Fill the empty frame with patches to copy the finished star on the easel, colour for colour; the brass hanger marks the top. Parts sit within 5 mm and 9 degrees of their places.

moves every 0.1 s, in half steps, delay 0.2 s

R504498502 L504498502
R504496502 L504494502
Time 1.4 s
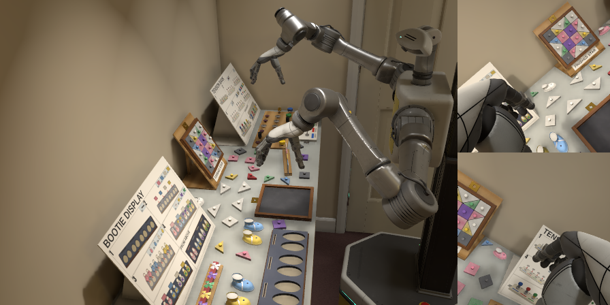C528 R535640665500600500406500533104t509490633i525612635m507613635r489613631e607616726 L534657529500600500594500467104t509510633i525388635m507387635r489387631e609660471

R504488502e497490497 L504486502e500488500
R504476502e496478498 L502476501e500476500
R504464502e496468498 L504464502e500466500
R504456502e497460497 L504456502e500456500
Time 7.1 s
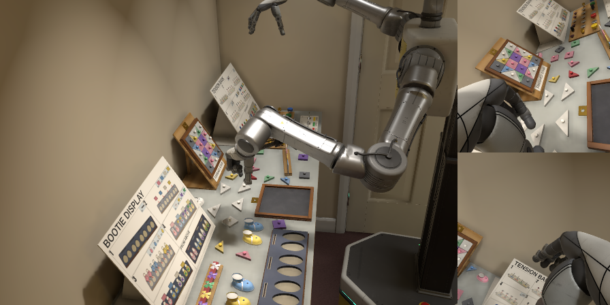C528 R535590665495600502406495533104t509490633i525612635m507613635r489613631e608566727 L502680536500600504535504407013t516471622i518430624m506453580r490457572e591644491

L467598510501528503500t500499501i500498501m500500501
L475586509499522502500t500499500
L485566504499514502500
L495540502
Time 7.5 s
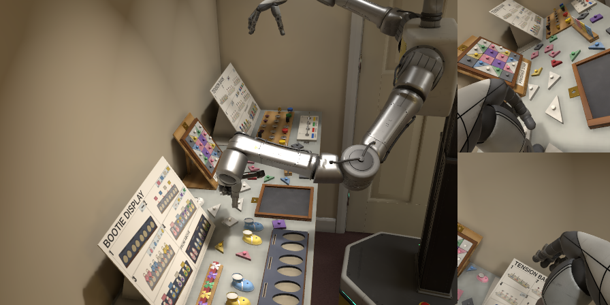C528 R535590665495600502406495533104t509490633i525612635m507613635r489613631e608566727 L494702538500600506514506401011t516469622i518430624m507453580r490457571e580650505

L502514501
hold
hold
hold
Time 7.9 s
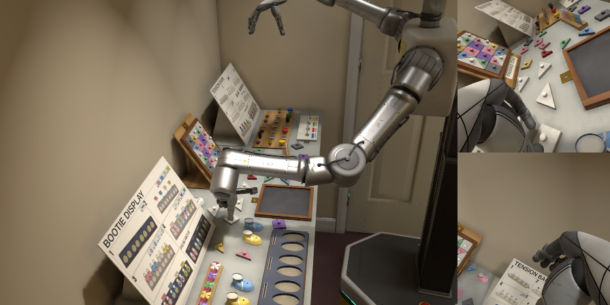C528 R535590665495600502406495533104t509490633i525612635m507613635r489613631e608566727 L492710538500600506510506401011t516469622i518430624m507453580r490457571e578651508

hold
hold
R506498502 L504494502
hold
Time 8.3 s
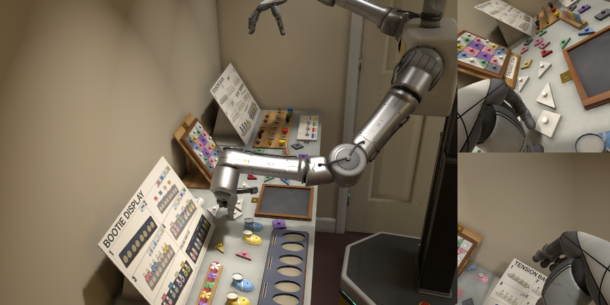C528 R535590665495600502406495533104t509490633i525612635m507613635r489613631e608566727 L492710538500600506510506401011t516469622i518430624m507453580r490457571e578651508

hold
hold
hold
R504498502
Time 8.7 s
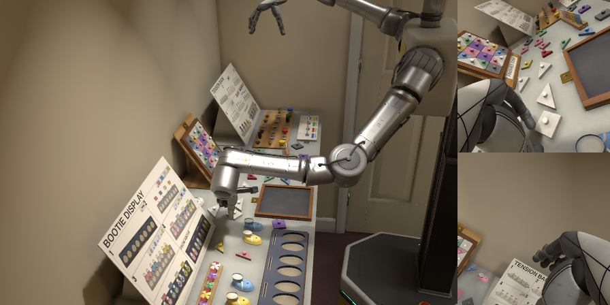C528 R536590665495600502406495533104t509490633i525612635m507613635r489613631e608566727 L493710538500600506510506401011t516469622i518430624m507453580r490457571e578651508

L505496504
L509496515
L513498525
L516498533
L518498538
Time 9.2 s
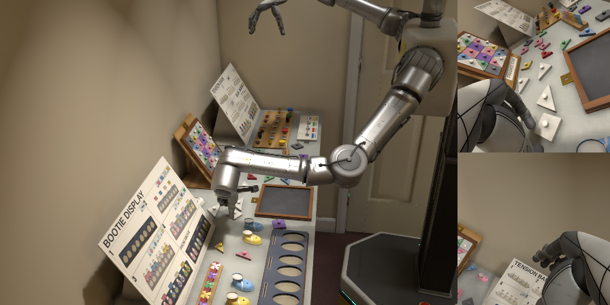C528 R536590665495600502406495533104t509490633i525612635m507613635r489613631e608566727 L494709541500600506510506401011t516469622i518430624m507453580r490457571e579652507

L514500532
L509502519
hold
hold
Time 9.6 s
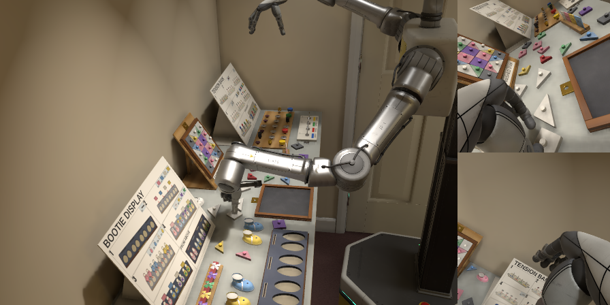C528 R536590665495600502406495533104t509490633i525612635m507613635r489613631e608566727 L496710547500600506510506401011t516469622i518430624m507453580r490457571e581654507

hold
L502498501
L502504501
L502508501
L502508501
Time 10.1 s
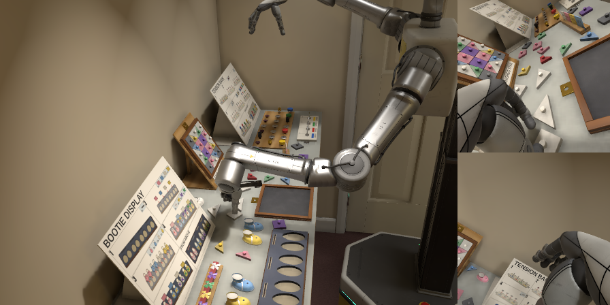C528 R536590665495600502406495533104t509490633i525612635m507613635r489613631e608566727 L496710547500600506510506401011t516469622i518430624m507453580r490457571e581655507

L502508501
L502508501
L502508501
L504506500
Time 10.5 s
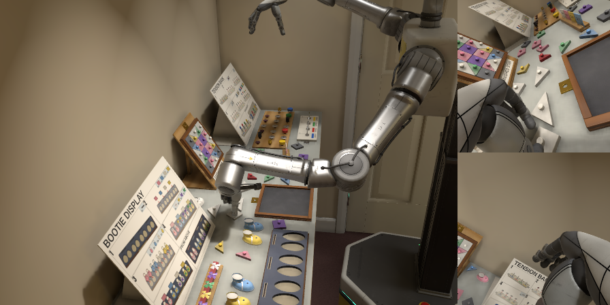C528 R536590665495600502406495533104t509490633i525612635m507613635r489613631e608566727 L496713547500600506510506401011t516469622i518430624m507453580r490457571e581655508

L504504500
L504502502
L501502503
L502502501
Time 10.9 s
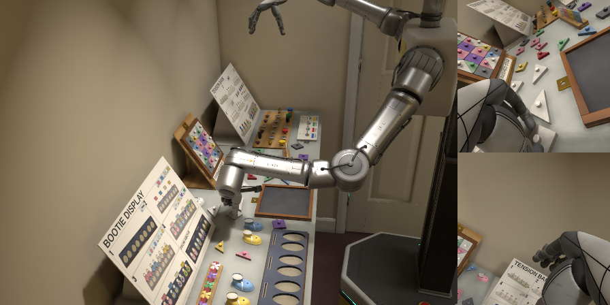C528 R536590665495600502406495533104t509490633i525612635m507613635r489613631e608566727 L496715547500600506510506401011t516469622i518430624m507453580r490457571e581656509

L504502502
L504502502
L504502502
L502500501
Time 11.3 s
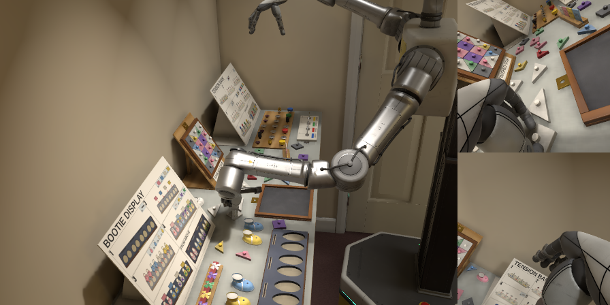C528 R536590665495600502406495533104t509490633i525612635m507613635r489613631e608566727 L496716547500600506510506401011t516469622i518430624m507453580r490457571e581656509

L502502501
L502502501
L504502502
L504504502
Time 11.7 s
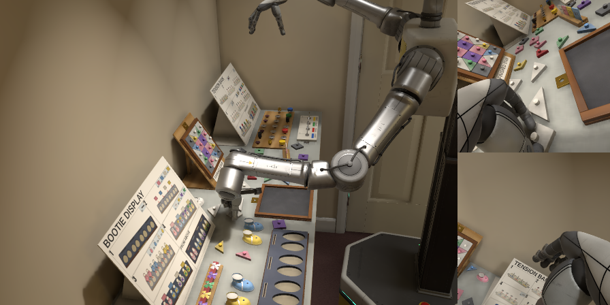C528 R536590665495600502406495533104t509490633i525612635m507613635r489613631e608566727 L496717547500600506510506401011t517469622i518430624m507453580r490457571e581657510

L502498501
Lt500500501
L504498502
hold
hold
